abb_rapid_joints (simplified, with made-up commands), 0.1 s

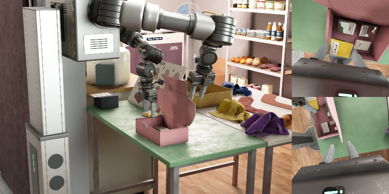R joints 79 32 -97 97 -60 -1 -116, 517 -137 229, -1 36 -93, 100 -3 -2, 39. L joints 68 14 -107 100 -71 -30 -7, 415 98 109, 9 0 -100, -4 -100 0, 71. Torso joints 889. Base. Camera -597 -1702 707, 47 85 -24, 88 -48 0
T_ROB_R: MoveAbsJ [79.3,31.8,-96.9,96.7,-60.1,-0.6,-115.5], v10, fine, tool0;
T_ROB_R: g_MoveTo 39.2;
T_ROB_L: MoveAbsJ [68.1,13.9,-106.9,100.4,-71.1,-30.0,-7.2], v10, fine, tool0;
T_ROB_L: g_MoveTo 71.3;
Set_torso [888.6];
Set_base [0.0,0.0,0.0];

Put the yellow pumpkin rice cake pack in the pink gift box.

T_ROB_R: MoveAbsJ [79.2,31.7,-96.9,96.6,-60.0,-0.7,-115.5], v10, fine, tool0;
T_ROB_L: MoveAbsJ [67.4,10.8,-109.1,96.1,-68.6,-29.8,-5.5], v200, fine, tool0;
T_ROB_L: g_MoveTo 68.6;
Set_torso [889.6];
Set_base [-0.2,0.0,0.0];
